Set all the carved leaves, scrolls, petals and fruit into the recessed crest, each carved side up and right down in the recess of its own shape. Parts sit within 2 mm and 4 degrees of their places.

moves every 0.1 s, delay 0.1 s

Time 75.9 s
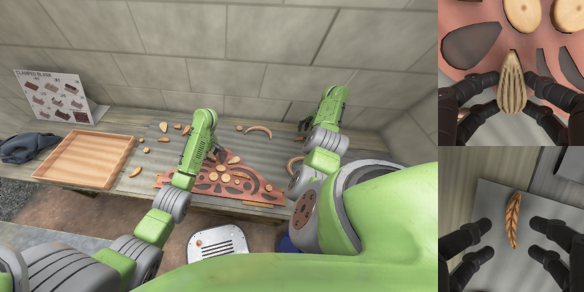C556 R623662381500600500518500402040t518472646i518528647m482528647r482472647e582595315 L487662347500600500435500424023t519520646i518481646m482482646r482520646e463621277

hold
R499505498t500504501i500494500m500494500r500506500 L499503499500501500500
R498512497 L498508500500502500500
R498515497t500505500 L498509500500502500500
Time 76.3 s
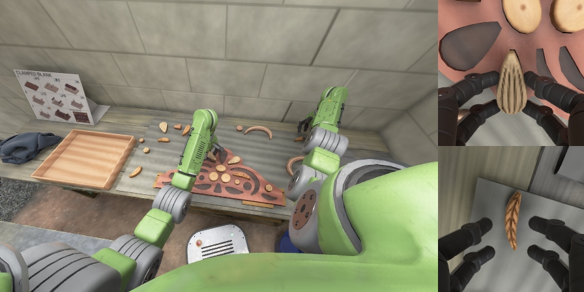C556 R622665381500600500518500402034t518475647i518524647m482524647r482476647e582596315 L487664347500600500434500425023t519520646i518481646m482482646r482520646e463622277

R499514498501501500500t500504499i500495499m500495499r500505499 L498509500501502500500
R499512499t500502500i500499500m500499500r500501500 L499508499
R499511498 L499506499
R499507498r500499500 L499505499
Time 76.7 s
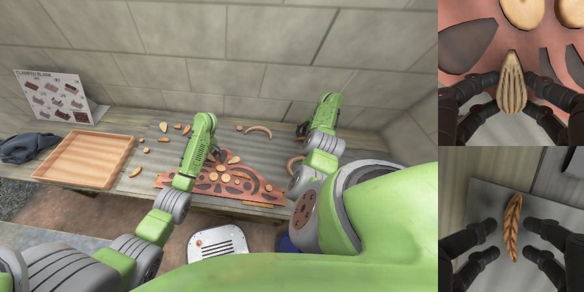C556 R622671381500600500517500401028t518478647i518521647m482521647r482478647e582599315 L487668348500600500433500426023t519520646i518481646m482482646r482520646e463624276

R499504498m500501500 L499503499
R499502499
hold
hold
